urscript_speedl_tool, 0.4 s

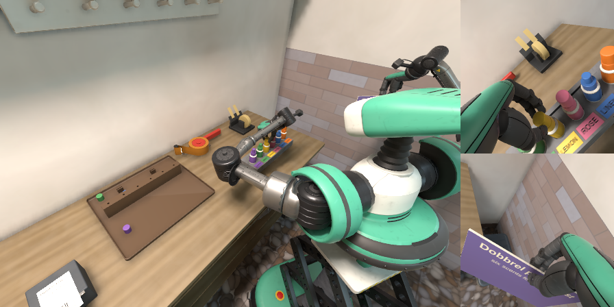R 682 375 854, 0 100 0, -1 0 100, 0, tips 16 39 124, 25 51 126, 5 52 125, -10 43 56, -22 42 51. L 196 596 852, 3 100 9, 54 6 -84, 16, tips 14 -30 124, 24 -61 125, 5 -60 125, -10 -43 56, -22 -42 51. Base. Camera 717, 1 63 77, 100 -2 0

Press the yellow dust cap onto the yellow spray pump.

speedl(in_tool([0.000, 0.000, 0.000, 0.00, 0.00, 0.00]), a=5) # right
rq_move(255) # right
set_thumb([0.000, 0.000, 0.000]) # right
set_index([0.000, 0.000, 0.000]) # right
set_middle([0.000, 0.000, 0.000]) # right
set_ring([0.000, 0.000, 0.000]) # right
set_little([0.000, 0.000, 0.000]) # right
speedl(in_tool([0.002, -0.001, -0.020, 0.00, 0.00, 0.00]), a=5) # left
rq_move(201) # left
set_thumb([-0.005, 0.059, 0.018]) # left
set_index([0.005, -0.036, 0.010]) # left
set_middle([0.000, -0.029, 0.011]) # left
set_ring([0.000, 0.000, 0.000]) # left
set_little([0.000, 0.000, 0.000]) # left
set_base([0.000, 0.000, 0.000])
